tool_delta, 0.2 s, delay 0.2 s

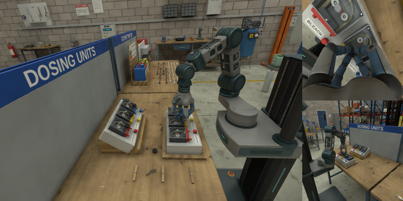R 151 484 708, 0 100 0, -11 0 99, 19, tips 0 -19 156, 19 0 157, 0 19 156, -19 0 157. Base. Camera 612, -2 46 89, 100 5 0

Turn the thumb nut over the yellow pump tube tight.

R500500500499500602486t500509496i483500491m500484492r517500491 B500500500
